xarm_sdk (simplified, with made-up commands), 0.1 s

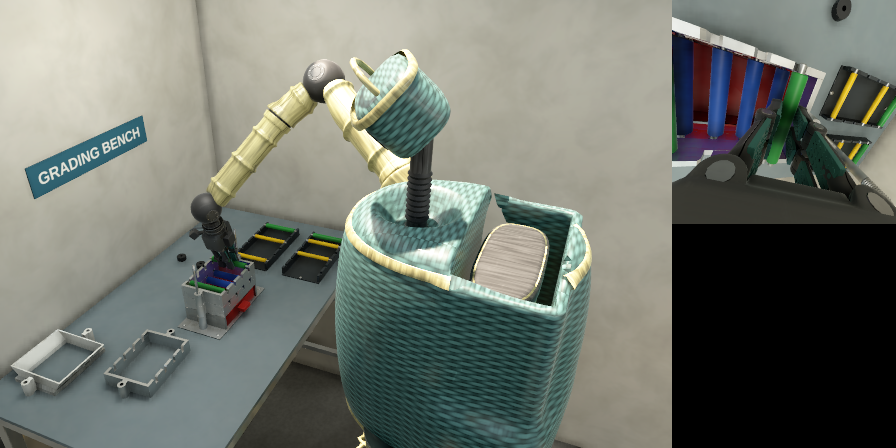R 725 -273 138, 2 -31 -95, 5 -95 31, 17. Base. Camera -201 869 1084, 38 -78 -50, -90 -43 -1
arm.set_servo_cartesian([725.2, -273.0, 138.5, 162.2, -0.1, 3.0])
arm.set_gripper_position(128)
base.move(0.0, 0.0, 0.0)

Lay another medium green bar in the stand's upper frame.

arm.set_servo_cartesian([725.0, -272.5, 126.1, 162.2, -0.2, 3.2])
arm.set_gripper_position(84)
